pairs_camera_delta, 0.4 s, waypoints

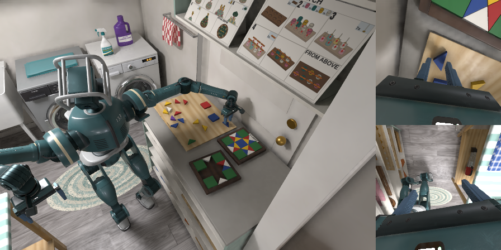R -509 300 804, 0 70 71, -70 51 -50, 110. L 269 -29 1503, -1 69 72, -77 45 -45, 36. Base. Camera 1099, 0 -70 -72

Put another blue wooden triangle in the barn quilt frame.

R: position x=+0 y=+0 z=+0 | L: position x=+0 y=+8 z=+9 rotation rx=-0.2 ry=-0.1 rz=-0.1 | base forward=+0 left=+0 turn_left=+0.0
